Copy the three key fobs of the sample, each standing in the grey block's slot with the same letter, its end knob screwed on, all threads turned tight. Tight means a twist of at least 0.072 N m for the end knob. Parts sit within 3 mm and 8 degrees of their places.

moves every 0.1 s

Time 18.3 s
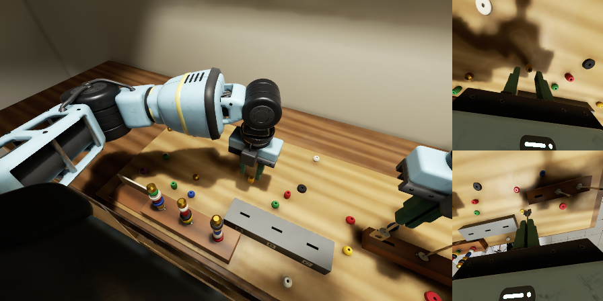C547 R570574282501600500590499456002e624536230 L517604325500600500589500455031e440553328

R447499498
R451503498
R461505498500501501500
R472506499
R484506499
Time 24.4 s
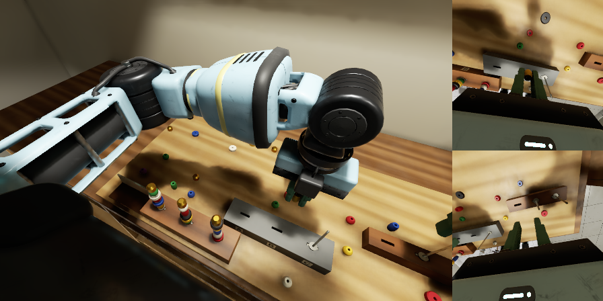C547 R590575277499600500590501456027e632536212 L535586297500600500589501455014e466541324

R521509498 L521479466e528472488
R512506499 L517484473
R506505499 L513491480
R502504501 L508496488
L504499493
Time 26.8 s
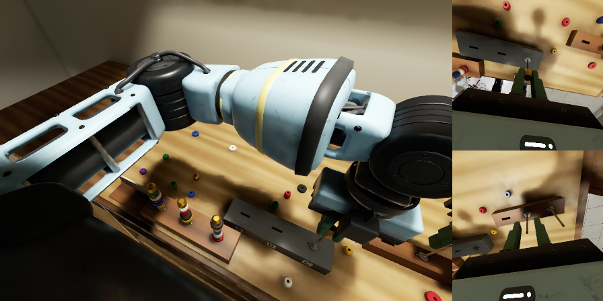C547 R598590277499600500590501456027e633543208 L545584280500600500589500455014e479537319

L500531500
L500538500
L500535501e497516501
L500526501
L500516500500500500521
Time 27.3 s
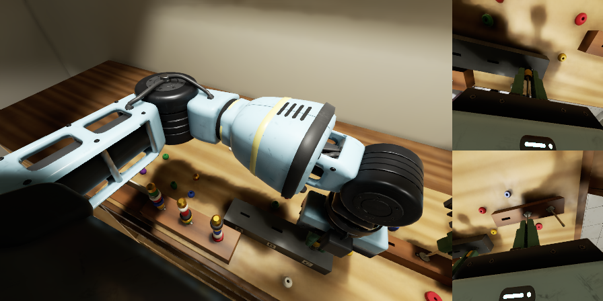C547 R598590276500600500590500456002e633542208 L545601280500600500589500454014e478545319

L501508500
L500502500
L500492500
L500482500
L500470499
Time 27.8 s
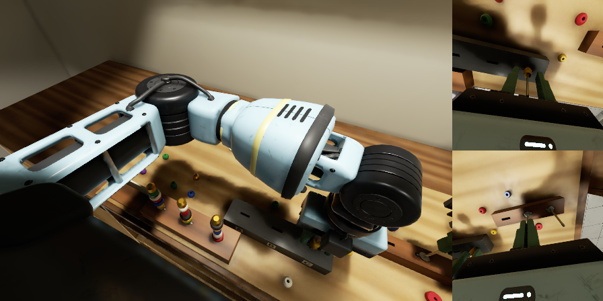C547 R598590276500600500590500456002e633542208 L545599280500600500589500454035e478545319

R500499500 L500461499
R500492500 L499459500
R500483500 L498464501
R497471500 L494476504
R493463501e498483508 L488487509e487489506
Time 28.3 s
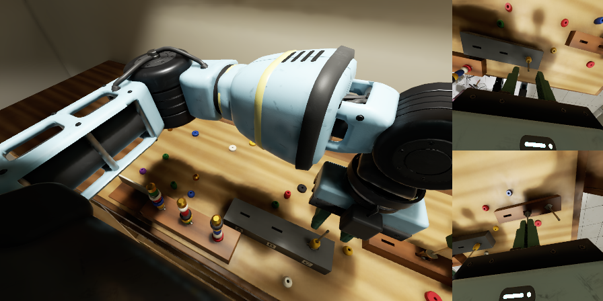C547 R598585276500600500590500456002e632540208 L544581281500600500589500454035e477536319

R481460504499500501500e495480517 L477495517
R469461507e493481523 L467500525
R459466508e489481530 L460505530
R455471509 L457507532
R453476509 L456509532
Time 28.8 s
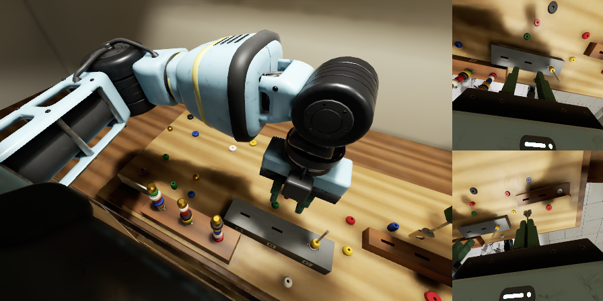C547 R581564280500600499590500456002e628530222 L526581294500600500589500455035e457536327

R451480509e480473531 L456509532
R449485510 L456510532
R448488510501501500500 L456510532
R447494510 L457510532e448504496
R448500509 L457511532e447503493
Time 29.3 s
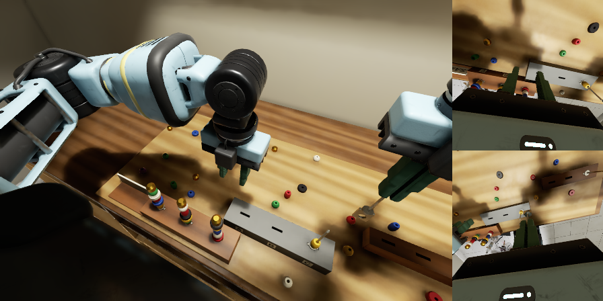C547 R554556284500600500589500455002e614519240 L503586311500600500589500454035e428541328

R450509509 L457512532e450504490
R452518509 L456513532e453506487
R460527507 L457511532e454504484
R470534505 L457512532e460503483
R483533503 L458513531e463502482
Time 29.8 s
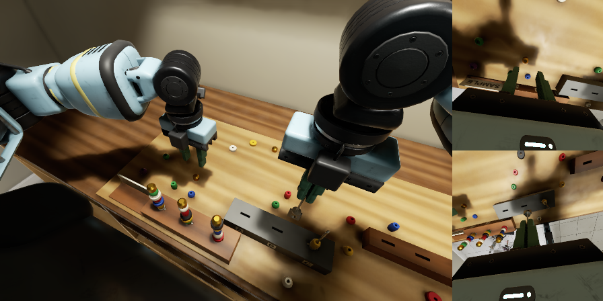C547 R531567288500600500589500455002e600521255 L479593329500600500589500454035e403543321

R492527501 L458513531
R497518500 L460512530
R499513500 L463513527
L470511522
R501502500 L479509516
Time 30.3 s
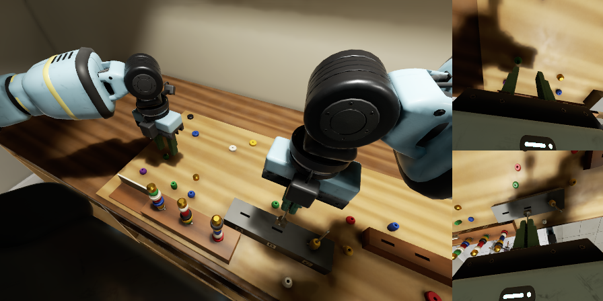C547 R528577289499600500589500455002e599527257 L459600344500600500589500454035e388544312

R501501500 L487507510
L494505505
L497503502
hold
L500501500
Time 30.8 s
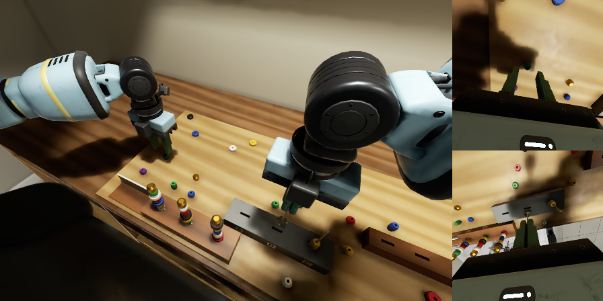C547 R528577289499600500589501455002e599527257 L455602347500600500589500454035e387545311

hold
hold
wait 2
R499506500 L500508500
R499512500 L500517500500499500500
R500513500 L500521500
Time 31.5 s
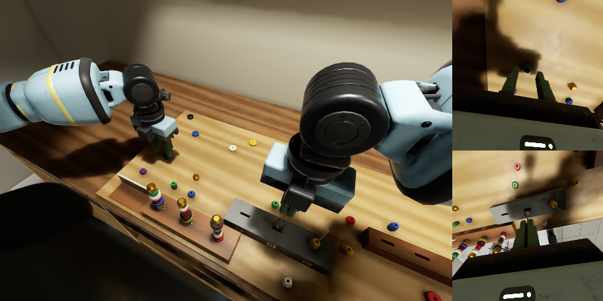C547 R528581289499600500589500455002e599528257 L455607347500600500589500455035e387546311

R500510500 L500518501
R500508499 L500513500
R500507499 L500508500
R500504500 L500504500
hold
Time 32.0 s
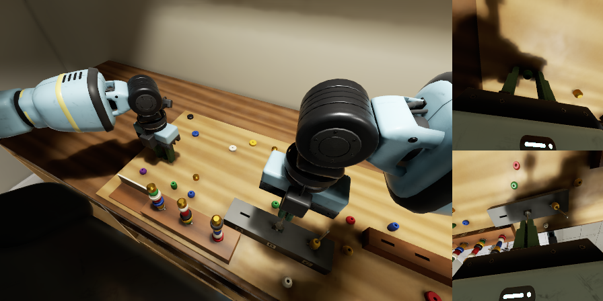C547 R528584289500600500589501455002e599531257 L455612347500600500589500455035e387548311

hold
R500507500 L500500500500500500479
R500513500
R500512500
R500508500500499500525
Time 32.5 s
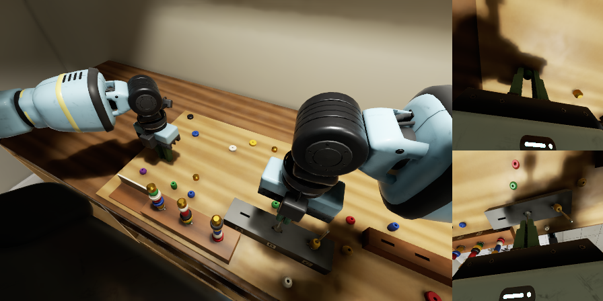C547 R528588289499600500590501455002e599533257 L455612347500600500589500455018e387548311

L500500500500500500495
L500499500
R500493500 L502493498
R501483500 L506487496e501493502
R503474499e501482497 L514483489
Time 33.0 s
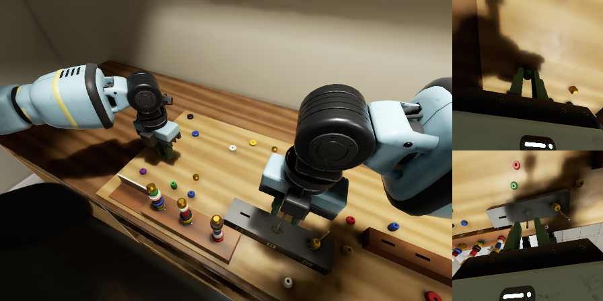C547 R528585289500600500590500456027e599532257 L456610346500600500589500455017e388547311

R508469498 L524480481
R522471495 L532479475
R537477491 L537479471
R547485489 L541478469
R552491488 L541480468
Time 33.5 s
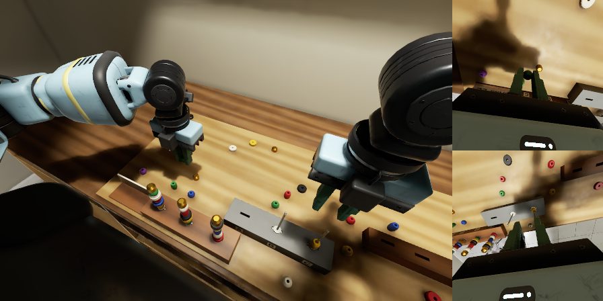C547 R545572285499600501590501456027e610525247 L475597331500600500589500455017e398545318

R553496487 L541481468e535494518
R553498487e530503459 L541481468e539492517
R553501487e528502459 L541482468e542492516
R553503487 L542482468
R553505486 L541484468
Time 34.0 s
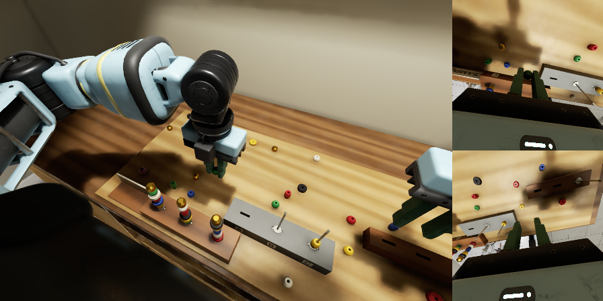C547 R571571278499600500590501456027e626527225 L495588315499600500589501455017e420541327

R553505487 L542483468
R553507487 L542484468
R552508487 L541484468
R549509488e508505466 L540486469e548487497
R545509489 L537488471
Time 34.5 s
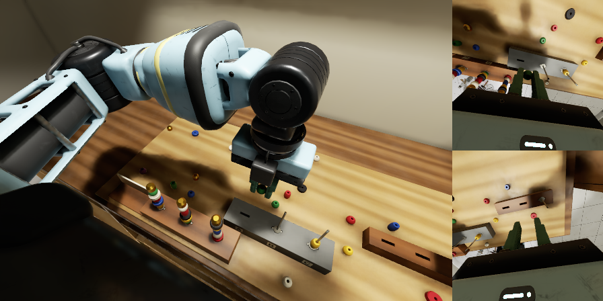C547 R599575272499600500590501456027e633533204 L518579298499600500590501455017e448536328

R536508491 L529491477500501499500
R525508493 L521495484
R514505497 L513498490
R508504499 L508500494
R504503499 L504501498
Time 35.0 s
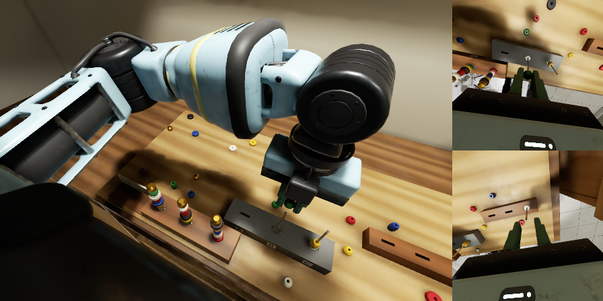C547 R612579269500600500590501456027e634535196 L528577290500600500589500455017e461534325

R501502500 L501502500
R499501500499500500500
hold
hold
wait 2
R500509502 L499505497
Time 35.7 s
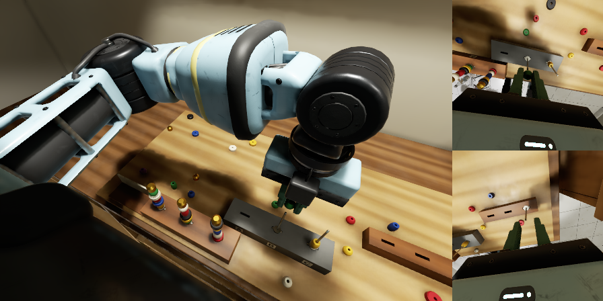C547 R612579269500600499590500456027e634535196 L529577290500600500589500455017e461534325

R500519503 L499509495
R500522502 L500510497
R500520500 L500509501
R500514500 L500508503
R500509500 L500507503
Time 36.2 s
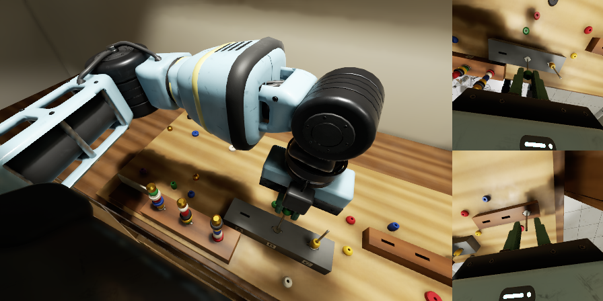C547 R612589270500600499590500456027e634539196 L528582289500600500589500455017e461537326

L501505501
L500504500
hold
hold
hold
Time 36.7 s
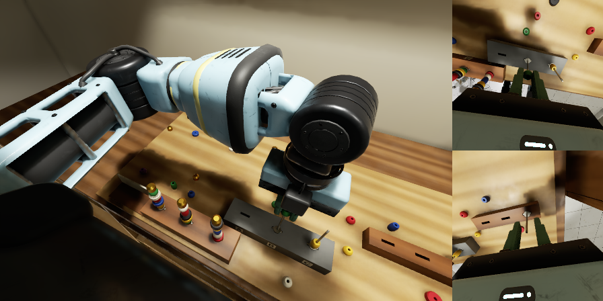C547 R612590270499600500590500456027e634539196 L528584289500600500589500455017e461538326

R500501500500500500472 L501515500
L501531500
L500538500
L500535500
L500526500e498511500
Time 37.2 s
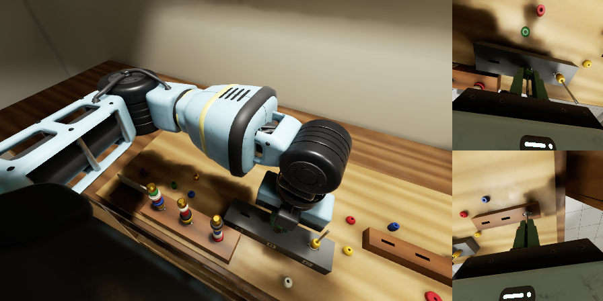C547 R612590270499600500590500456002e634539196 L528600289500600500589500455017e461546325

Re500496500 L500516500500499500522
R500499500 L500508500
R500498500 L500502500
R500492500 L500493500
R499483500 L500482500
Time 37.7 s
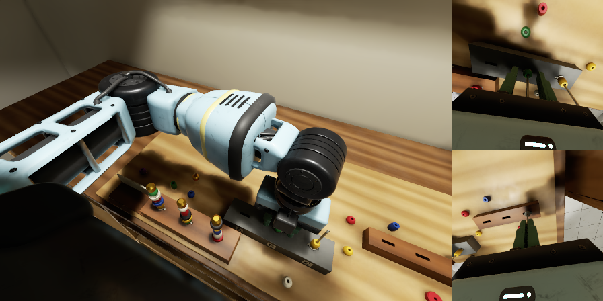C547 R612588270499600500590500456002e634538196 L528600289500600500589500455039e460547325

R498476500 L500470500
R494472502 L500461500
R482471506 L500460499
R469471509 L499465500
R459473512 L499475506
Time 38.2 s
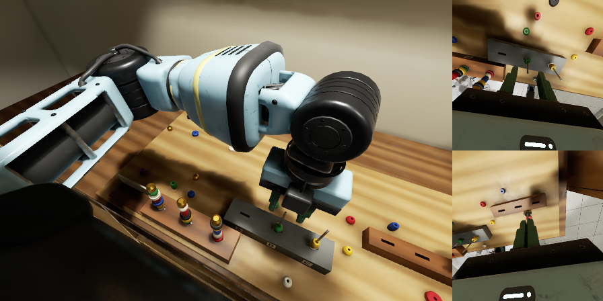C547 R604574272500600500590500456002e633533202 L528583289500600500589500455039e461538326

R454475514500501500500e492484532 L499485514e498495500
R452478514e489482535 L497496527e487496503
R451479514e486484537 L496504538e482499504
R450481515e483485538 L496509547e481504504
R449483515e480485539 L496513551e481508504
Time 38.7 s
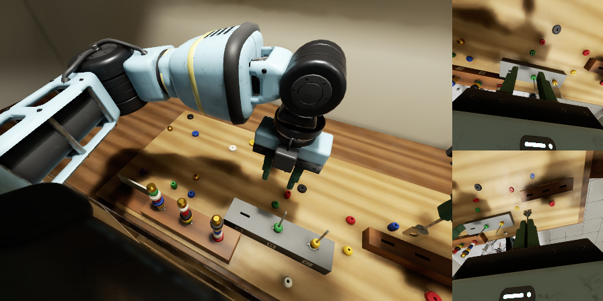C547 R576561280500600499589499455002e627524222 L527582308500600499589500455039e454537327

R449485514e477486539 L496514553e483507503
R449486514e475486537 L496515552
R449488515e471484536 L496516552
R448491515 L496517551
R448493515 L496518551
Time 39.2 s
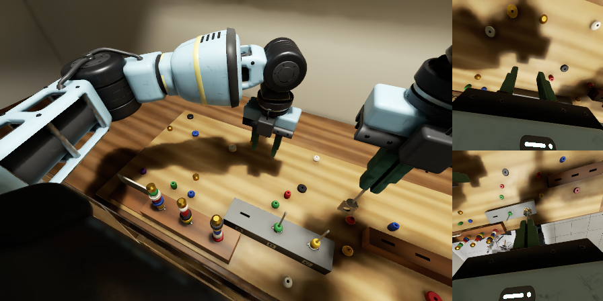C547 R548555287500600499589499455002e612516242 L525591336500600499589500455039e448541328

R447495515 L496518551
R447500515 L497518548
R448505514 L497518543
R451513514e462499524 L498515534
R455522513501500500500 L499512524
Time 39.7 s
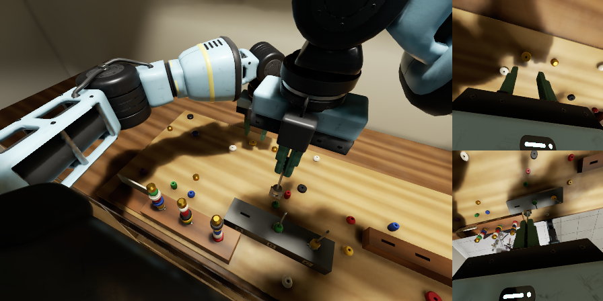C547 R523557294500600499589499455002e590514259 L523599357499600499589500455039e452545327

R465532510 L500508514
R477538506 L501506507
R490534503 L501503503
R497526501 L501502500
R500518500 L500501500
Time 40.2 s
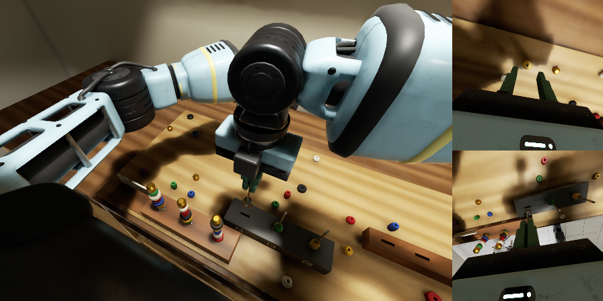C547 R511574297500600500589500455002e581522265 L523602362500600500589500455039e454546327

R500511499
R501505500
hold
hold
R500500500
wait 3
R499507499 L500509500
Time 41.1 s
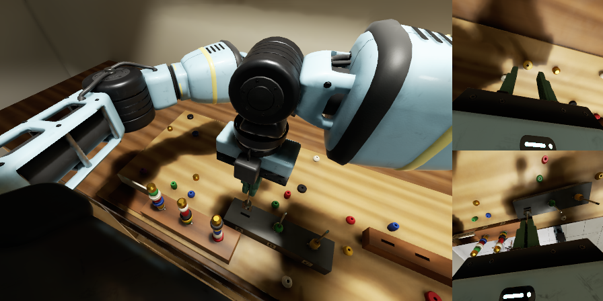C547 R512577297500600500589500455002e582524265 L523602362500600500589500455039e454546327

R499513499 L500517501
R499513500500499500500e500503501 L500521501e501507499
R500509500 L501518501
R500508500 L501513500
R500507500 L500508499
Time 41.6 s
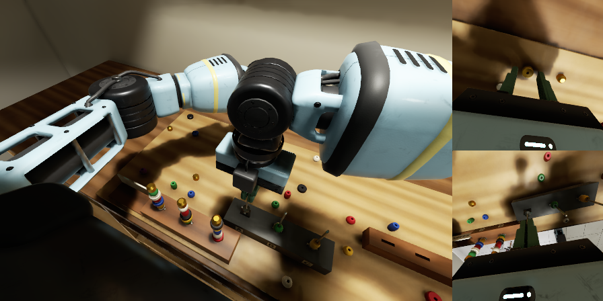C547 R511582297500600500590500456002e582526266 L523611362500600500589500455039e455550326

R500504500 L500504500
hold
hold
hold
R500507500 L500500499499500500479
R500513500
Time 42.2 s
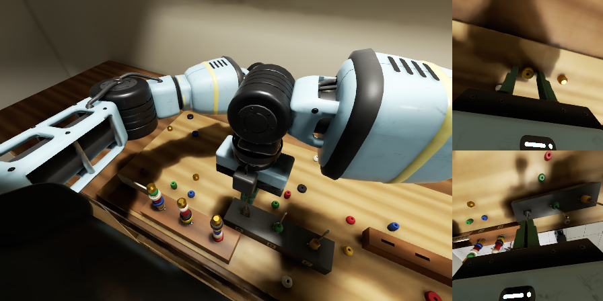C547 R511585297500600500590500456002e582527266 L523612362500600500589500455035e455550326

R500513500
R500508500500500500538
R500504500 L501500500500500500493
R500500500
R500492500 L500500500500500500504
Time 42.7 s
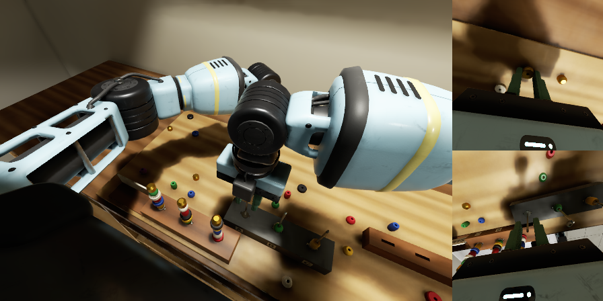C547 R511589297500600500590500456031e582529266 L523612362500600499589500455023e455550326

R501483500 L499499500
R503474499 L500493499
R509470496 L501487495
R523473490 L501481485
R536481484e534488480 L501478474
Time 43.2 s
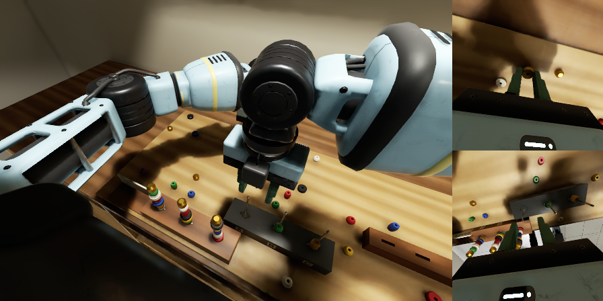C547 R516576295500600500590500456040e587523263 L523607359500600499589500455023e453548327

R546490480e542492474 L503476464e487489503
R550496477 L504475458500500500500e489488502
R551501477 L504475456e492489501
R551506477 L503477454e497491501
R551509478499501500500 L503477453e500490501
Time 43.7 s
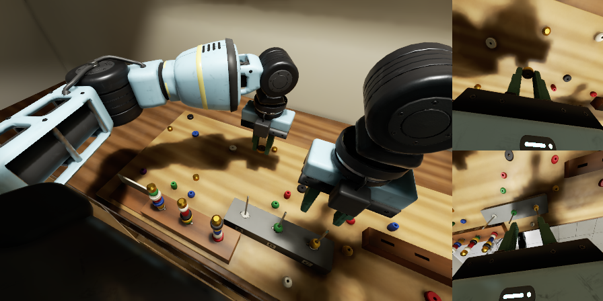C547 R542574284500600500590501456040e610523246 L525594337500600500589500455023e448543328

R551511477 L504478453
R550512478 L504478453
R550513478 L504479453
R549516478e526512451 L504480452
R548519478e522511449 L505481452
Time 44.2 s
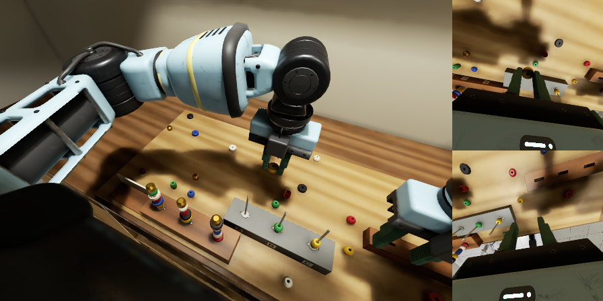C547 R567580273499600500589501455040e628529221 L526583314500600500590500455023e452537328

R547521479e517513451 L504483456
R546524480e514514451 L503486460500501500500
R542528481e509513456 L502491468
R537528484e505512464 L502492478
R527527488 L501497486
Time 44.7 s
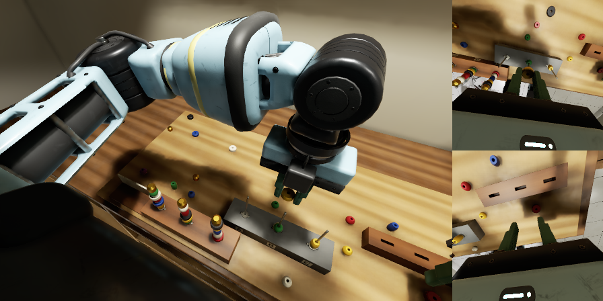C547 R593595262499600500589501455040e634537197 L528575293500600500589500455023e460533326

R516524493 L501501492
R507516497 L501500497
R503510499 L500502499
R501505500
R500502500
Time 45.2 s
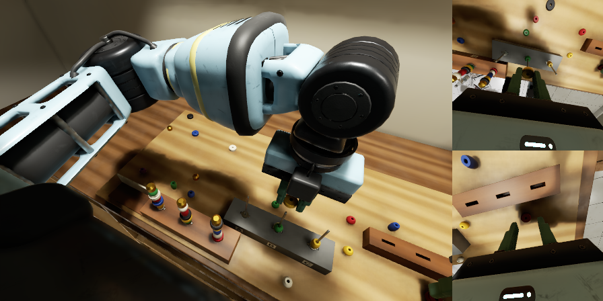C547 R597602259499600500589500455040e635540192 L529575290500600500589500455023e461533325

hold
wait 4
R500501501 L500501500
L500503498
R500502500 L499505497
R499502500 L499505497
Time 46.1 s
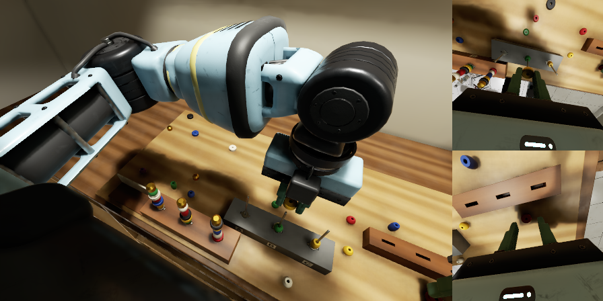C547 R597603260499600500589500455040e635540192 L528577289500600500589500455023e461534325

R499502500500500499500 L499505498
L499505498
R500502500 L499505497
R500502501 L500505497
R500503501 L500505499
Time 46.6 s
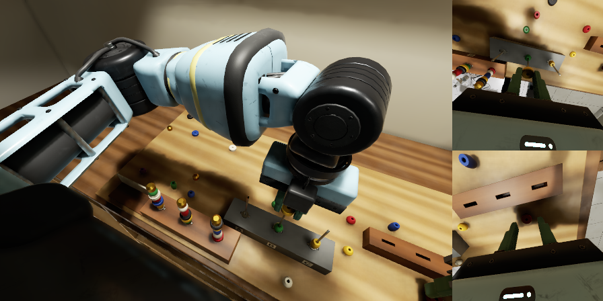C547 R597604260500600500589500455040e635540193 L528579288500600500589500455023e461536325

R500504501 L500505501
R500504500 L500505502
R500504500 L501506502
R500504500 L501506502
R500505500 L500505501
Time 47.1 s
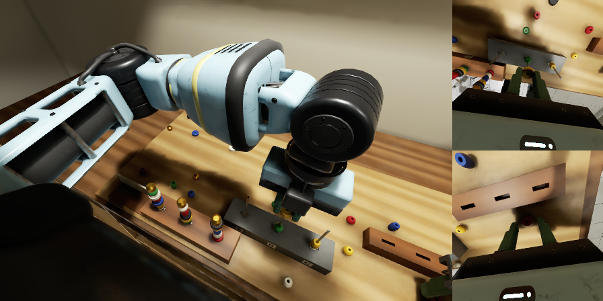C547 R597606260500600500589500455040e635541194 L528582289500600500589500455023e461537326

R500505500 L500503501
R500505500 L500502500
R500505500
R500505500
R500505500
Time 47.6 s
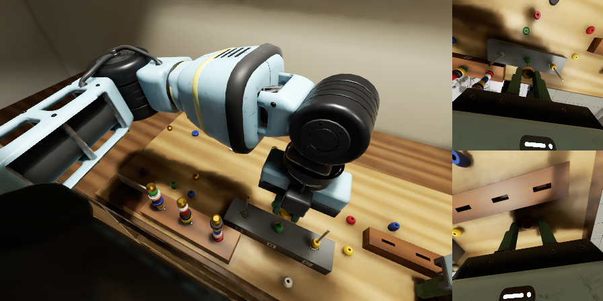C547 R597609260500600500589500455040e634542194 L528583289500600500589500455023e461538326

R500505500
R500505500
R500504500
R500504500
R500500500
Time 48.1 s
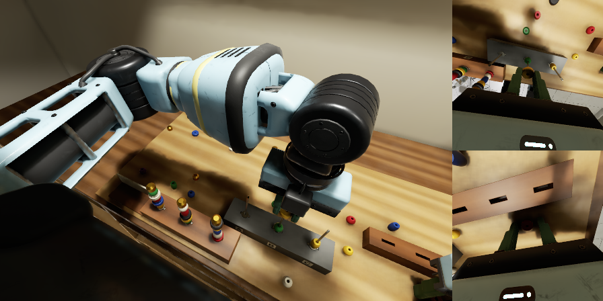C547 R597611260500600500589500455040e634543194 L528583289500600500589500455023e461538326

hold
hold
hold
hold
hold
R500499500 L500512500
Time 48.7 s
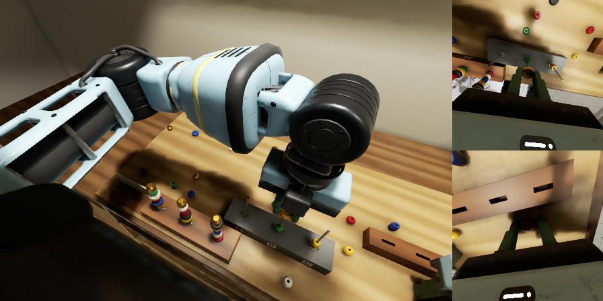C547 R597610260500600500589500455040e634543194 L528583289500600500589500455023e461538326

R501498500500500500478 L500525500
L500530500
L500528501
R500500500 L500521500
R500500500500500500493 L500513500500500500517
